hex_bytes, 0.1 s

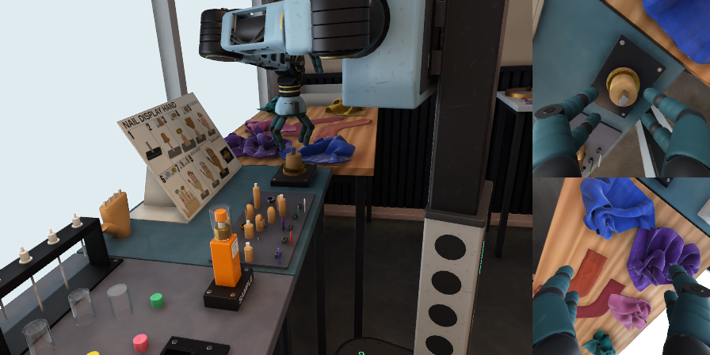R 110 157 1411, 0 100 0, -96 0 -28, 112, tips 19 -66 131, 19 66 131, -19 66 131, -19 -66 131. L 53 321 1108, -1 100 0, 96 1 30, 54, tips 19 35 131, 19 -35 131, -19 -35 131, -19 35 131. Base. Camera 1275, -3 36 93, 100 7 0

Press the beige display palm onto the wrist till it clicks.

7FF7FC8018008008000008008008008008008008008008008008008007DC7257C97F77F76C598F8007E98008008168008008168008007EA800800800800
